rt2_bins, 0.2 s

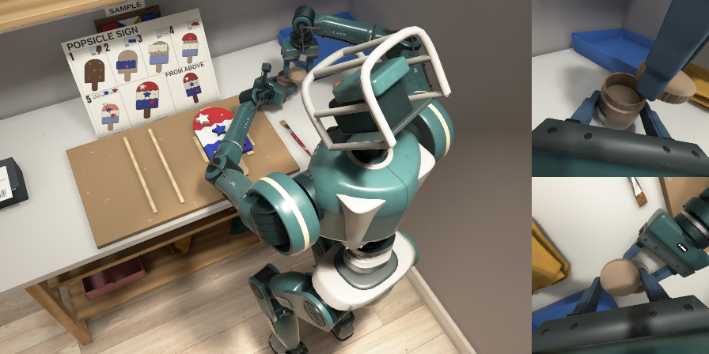R 529 -231 103, -1 0 -100, 38 92 0, 63. L 564 -214 35, 28 -88 -39, -95 -30 1, 67. Base. Camera -318 565 1158, 44 -36 -82, -59 -81 4

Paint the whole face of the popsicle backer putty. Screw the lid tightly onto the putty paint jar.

0 152 134 127 128 128 176 131 128 128 128 128 128 128 122 128 128 128
